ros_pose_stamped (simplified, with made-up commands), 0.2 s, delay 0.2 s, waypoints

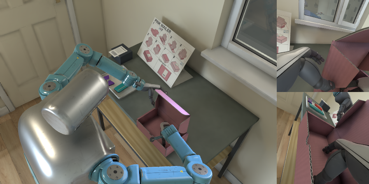R 486 -57 16, 1 1 -100, 63 78 2, 95, tips 16 -6 123, 21 102 125, 4 105 125. L 572 73 123, -7 -80 -60, -100 8 1, 70, tips 15 -4 124, 21 -89 125, 4 -89 125. Base. Camera -59 -551 1173, 41 54 -74, 79 -61 0
right_pose: {position: {x: 0.4863, y: -0.0566, z: 0.0158}, orientation: {x: 0.333, y: 0.943, z: 0.009, w: 0.005}}
right_gripper: {position: 0.0951}
right_thumb: {thumb_x: 0.0158, thumb_y: -0.0065, thumb_z: 0.1231}
right_index: {index_x: 0.0212, index_y: 0.1023, index_z: 0.1254}
right_middle: {middle_x: 0.0039, middle_y: 0.1049, middle_z: 0.1251}
left_pose: {position: {x: 0.5716, y: 0.0729, z: 0.1235}, orientation: {x: 0.608, y: -0.657, z: 0.300, w: 0.329}}
left_gripper: {position: 0.0699}
left_thumb: {thumb_x: 0.0152, thumb_y: -0.0045, thumb_z: 0.1244}
left_index: {index_x: 0.0211, index_y: -0.0893, index_z: 0.1255}
left_middle: {middle_x: 0.0042, middle_y: -0.0895, middle_z: 0.1251}
base: {forward: 0.0000, left: 0.0000, turn_left: 0.000}

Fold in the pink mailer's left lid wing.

right_pose: {position: {x: 0.4867, y: -0.0576, z: 0.0108}, orientation: {x: 0.332, y: 0.943, z: 0.006, w: 0.002}}
right_gripper: {position: 0.0944}
right_thumb: {thumb_x: 0.0124, thumb_y: -0.0053, thumb_z: 0.1231}
right_index: {index_x: 0.0211, index_y: 0.1032, index_z: 0.1254}
right_middle: {middle_x: 0.0040, middle_y: 0.1058, middle_z: 0.1248}
left_pose: {position: {x: 0.5672, y: 0.0707, z: 0.1234}, orientation: {x: 0.608, y: -0.657, z: 0.301, w: 0.328}}
left_gripper: {position: 0.0643}
left_thumb: {thumb_x: 0.0151, thumb_y: -0.0053, thumb_z: 0.1243}
left_index: {index_x: 0.0211, index_y: -0.0843, index_z: 0.1255}
left_middle: {middle_x: 0.0042, middle_y: -0.0843, middle_z: 0.1251}
base: {forward: 0.0000, left: 0.0002, turn_left: 0.000}
